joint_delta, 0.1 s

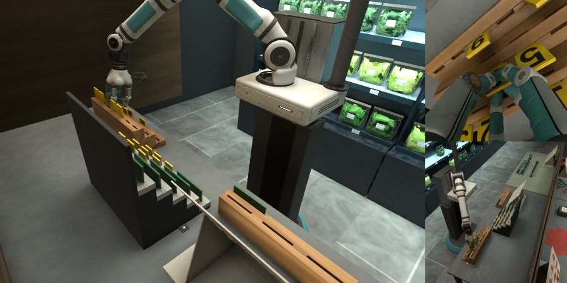R joints 51 44 86 9 45 -56, 482 -469 114, 14 0 -99, 99 -1 14, 12, tips 0 -8 148, 14 -5 148, 10 14 147, -9 14 147, -13 -5 148. Torso joints 748. Base. Camera 925 573 627, -58 -61 -55, -74 68 3

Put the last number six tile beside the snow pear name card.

R500499499500503500488t500504499i493503499m500499499r500499499l508503499
